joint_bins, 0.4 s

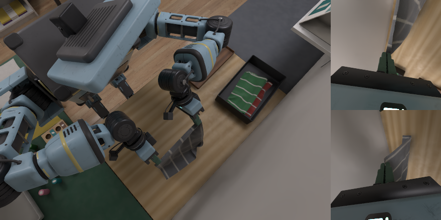R joints 149 27 -107 114 -100 70 2, 522 -69 312, 60 7 -80, -80 4 -60, 2. L joints 122 35 -77 118 67 -100 -14, 522 135 310, 59 5 -80, -80 5 -59, 1. Torso joints 427. Base. Camera 583 -85 1004, -24 23 -94, 69 72 0

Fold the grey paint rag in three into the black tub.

140 122 135 117 127 129 127 10 143 134 135 124 127 125 114 2 128 128 128 128
